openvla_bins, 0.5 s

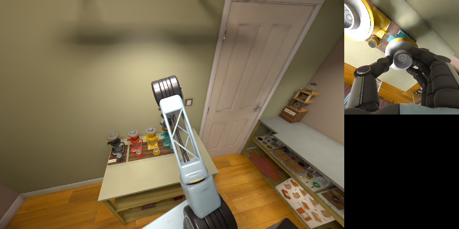R -49 95 1121, -1 82 58, 68 -42 60, 46, tips 0 -33 176, 30 27 177, 0 36 179, -30 26 177. Base. Camera 999, 0 -82 -58

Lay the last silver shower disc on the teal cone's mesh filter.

129 134 131 128 128 128 52 128 127 129 128 128 128 128 130 129 128 128 128 128 128 128
